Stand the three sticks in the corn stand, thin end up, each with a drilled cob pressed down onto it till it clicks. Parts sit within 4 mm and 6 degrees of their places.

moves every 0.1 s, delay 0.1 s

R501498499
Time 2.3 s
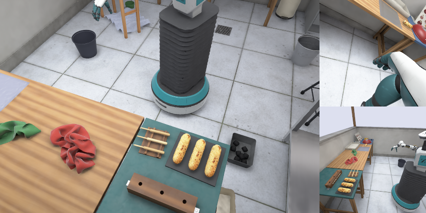C552 R402713606500600500432500427096t515488623i521606624m504606625r487607622l472604602e443689698

hold
Ri501500500r500489501l500498501
Ri502500500m501500500r500458494l502476507
Ri502500500m502500500r502437467l506446496
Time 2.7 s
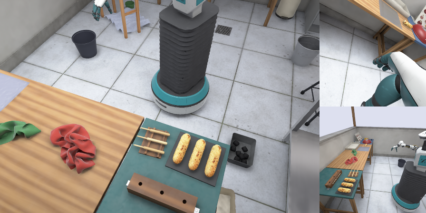C552 R402713606500600500432500427096t515488623i522605624m504606625r487590622l472598605e443688698

Rm502500500r503449447l507439468
Rr502476456l505461455
Rl501489465
Rr500500496l500501484
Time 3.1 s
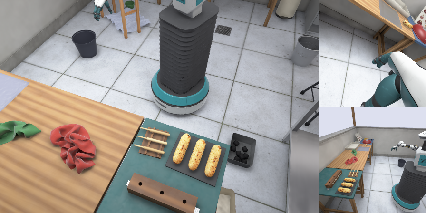C552 R402713606500600500432500427096t515488623i523606624m506606625r490539571l479538566e443688698

Rr500500498l500501494
R501495499r500501496l501500497e501503498
R501487499e502509493
R501477499500500501500r500500498e503510488
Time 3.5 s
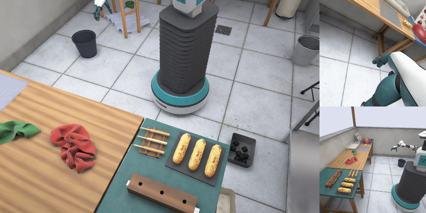C552 R402711606500600500432500427096t515488623i523606624m506606625r490540567l479539560e443690697

R502472499r500500499e503506485
R502473499e504503485
R501478499500500500500e505501486
R501479499e505498486
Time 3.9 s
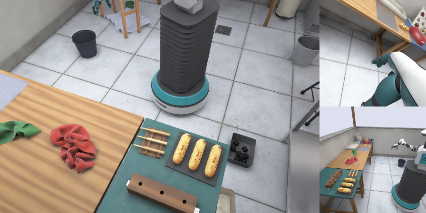C552 R402701606500600499432499427096t515488623i523606624m506606625r490540566l479539560e444692690

R501480499e505495487
R501486499501500500500e507495490
Re506497494
hold
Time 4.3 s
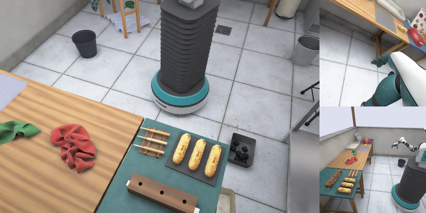C552 R402695606500600500432500427096t515488623i523606624m506606625r490540566l479539560e447691685

hold
hold
hold
hold
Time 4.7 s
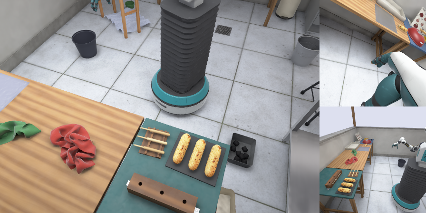C552 R402696606500600500432500427096t515488623i523606624m506606625r490540566l479539560e447692685

B503500503
B507501509
B512502516
B517503522
B523503528
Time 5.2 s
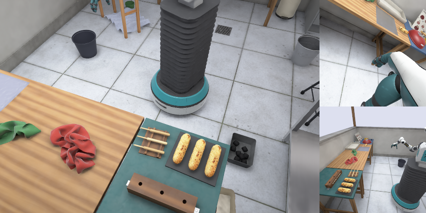C552 R401696599500600500434500425096t515488623i523606624m506606625r490540566l479539560e442692677

B527504533
B532505539
B536506544
B539506549
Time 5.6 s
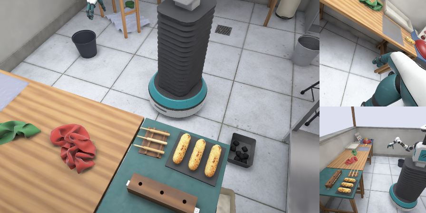C552 R398696575500600500442500419096t515488623i523606624m506606625r490540566l479539560e430692655

B542507554
B546508557
B548509560
B550509563
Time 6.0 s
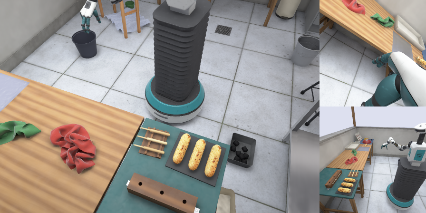C552 R399696536500600500455500411096t515488623i523606624m506606625r490540566l479539560e418692619

B553510566
B554510567
B554510568
B555510569
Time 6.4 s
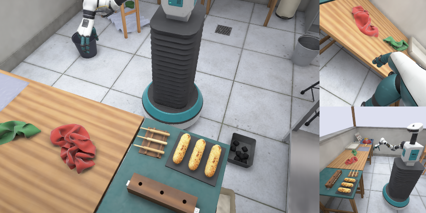C552 R407696490500600500473500404096t515488623i523606624m506606625r490540566l479539560e410692575

B555510568
B555511569
B553510567
B552510566
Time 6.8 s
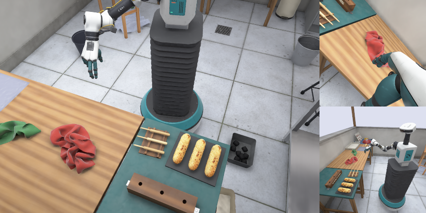C552 R425696445500600500492500400096t515488623i523606624m506606625r490540566l479539560e412692529

B550509563
B548509560
B545508557
B541507552
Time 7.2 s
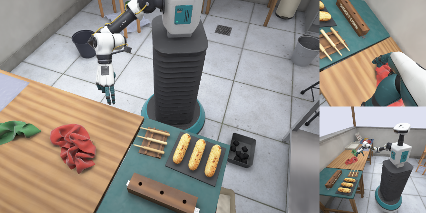C552 R449696409500600500510500401096t515488623i523606624m506606625r490540566l479539560e420692490

B539506549
B535505543
B531505538
B526504532
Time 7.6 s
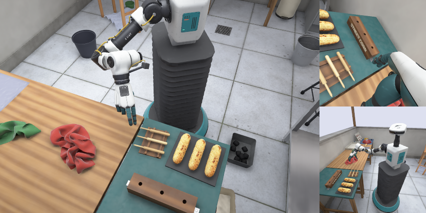C552 R471696384500600500524500403096t515488623i523606624m506606625r490540566l479539560e430691462

B521503527
B516502521
B512502515
B507501508
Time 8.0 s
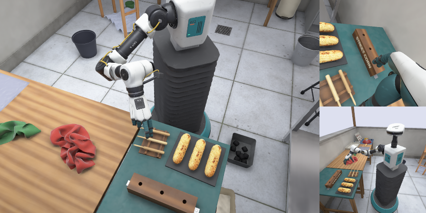C552 R485696372500600500531500405096t515488623i523606624m506606625r490540566l479539560e437691449

hold
hold
hold
hold
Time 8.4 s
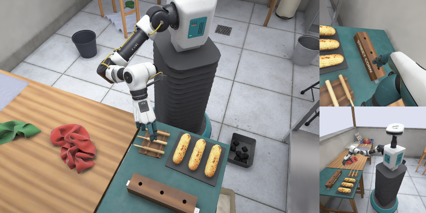C552 R486696371500600500532500405096t515488623i523606624m506606625r490540566l479539560e437691448

hold
R504505494501502497500t500504501i500494501m500495500
R505513489502505494500t500512501i500485501m500488500
R507523484502511490500i501486501m500488500
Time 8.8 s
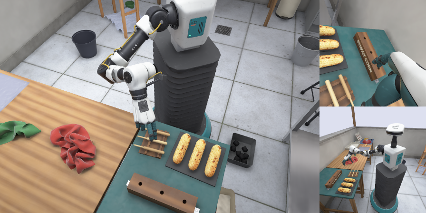C552 R487697369503600501530500405096t515490624i523601625m506603625r490540566l479539560e441695447

R507529482502517488500t500513500i501489500m500488500
R504532487500524487500t500512500i500489500m500488500
R500531496499529488500t500513500i500489500m500488500
R496528508498529490500t500513500i500489500m500488500
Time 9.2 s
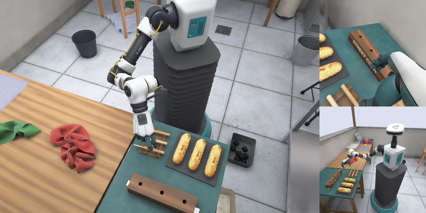C552 R489710363520598500503499400064t515507624i524584626m506587625r490540566l479539560e449706452

R495525515498524493500t500512500i500488500m500488500
R495522515500515496500t500510500i500488500m500488500
R497518510501508498500t500509500i500494500m500489500
R499509505t500507500i500495500m500495500
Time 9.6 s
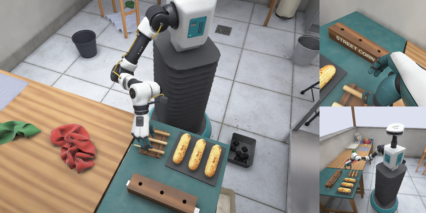C552 R487720367528596492474499403035t515521624i524570626m506572625r490540566l479539560e448711462

R501503502t500503500m500497500
R501499501500500500500t500499500i500498500
Rt500505499i500496499m500496499r500501499l500500499
R501498501t499500500i500500499m500499500r500501500
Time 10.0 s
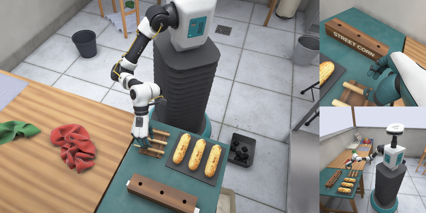C552 R487722368528596492472500404028t515524624i524567626m506567625r490540566l479539560e448711463

Rt500505499i500498499m500498499r500500499
Rt500500501i500502500m500501500r500500501
R502498501
R503497501
Rt500499500
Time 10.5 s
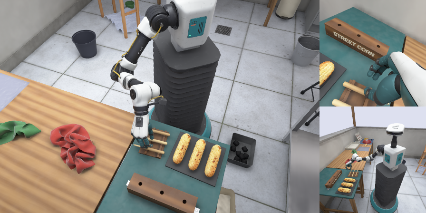C552 R487722368528596492472500404024t515527625i524566625m506566625r490540566l479539559e449711462

hold
hold
hold
R500509500
R500520501
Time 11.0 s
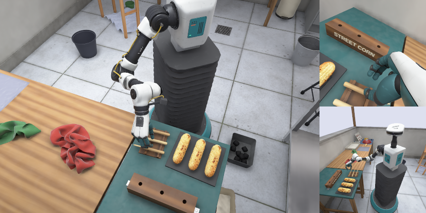C552 R487722368528596492472500404025t515526625i524567625m506566625r490540566l479539559e449712463

R500529501
R500531501
R500527501
R501521501t500506500i500497501m500496501
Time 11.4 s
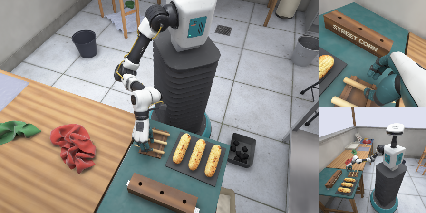C552 R487734368528596492472500404025t515526625i524567625m506566625r490540566l479539559e453716468

R501516501
R501515501t500506500i500495500m500495500
R501508501t500505500i500493500m500494500
Rt500505500i500494500m500494500
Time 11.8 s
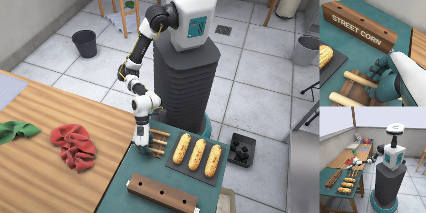C552 R487742368528596492472500404015t515533625i524563626m506562626r490540566l479539559e456719470

R500498500t500505500i500494500m500494500
Rt500504499i499498499m500498499r500500499
Rt501509496i499497498m500497497r500500498l500500499
Rt501514495i499495498m500495497r500500497l501500497
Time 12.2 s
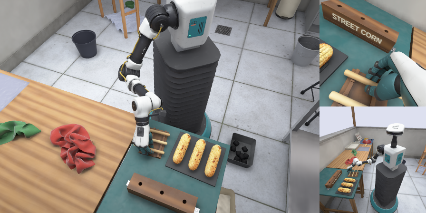C552 R487742368528596492472500404011t515533625i524559626m506559626r490540566l479539559e456718470

Ri499494498m500494497r500500497
Rr500500497l501501497
R502496500r500500497
R503487498499499501500r500500497l500500498
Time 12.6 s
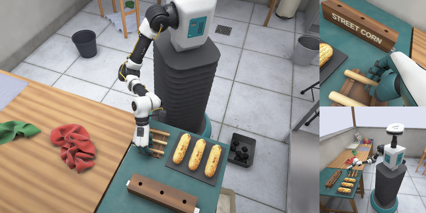C552 R487742368528596492472500404009t515535624i524559626m507559625r490540562l479539556e456718470

R505475495498497503500r500500497l500500498
R511468486493491509500
R518467478489484515500r500501497l500501498
R523472472486480519500
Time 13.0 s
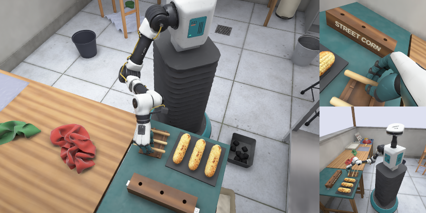C552 R489732364521597488481492402009t515535624i524559626m507559625r490540559l479540553e463720464

R524476470485479520500
R524481469484479520500t502512496r500501499l500501499
R523482469484479520500
R523484469484479520500
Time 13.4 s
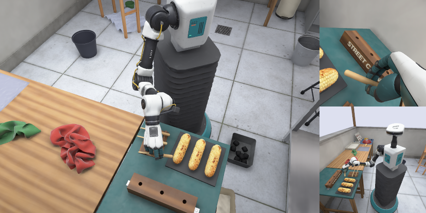C552 R498724351500595470515471406009t515535624i524559626m507559625r490541557l478541552e480722455

R523485469484479521500r499501499l500501499
R523487470484479521500
R522488470484479520500
R521490471484479520500
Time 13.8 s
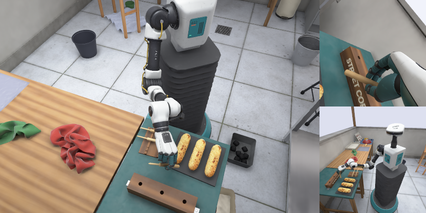C552 R507718336486584448552462424009t515535624i524559626m507559625r490542556l478542551e490720449

R520491471484478520500
R519492471484478520500
R517493473484478520500
R516495474484478521500
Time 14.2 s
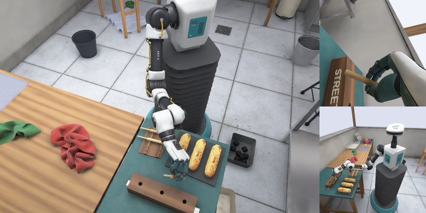C552 R515714323483565426581467452009t515535624i524559626m507559625r490542556l478542551e494716441

R514497476484478521500
R512499479484478520500
R510502481485479519500
R506505486488483516500
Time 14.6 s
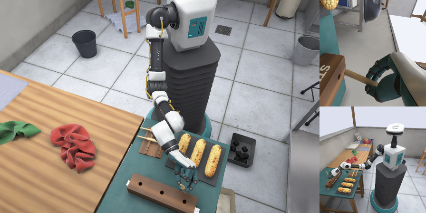C552 R521713312493543410598487486009t515535624i524559626m507559625r490542556l478542551e493710434

R502506492491487512500
R500504498495493506500
R500500500498497502500
hold
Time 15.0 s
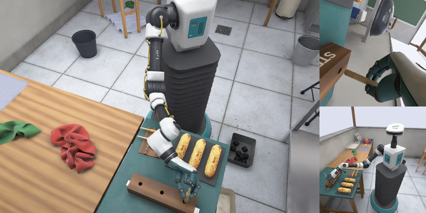C552 R522715309501532405600500501009t515535624i524559626m507559625r490542556l478542551e491708431

hold
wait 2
R500498502
R500499503
hold
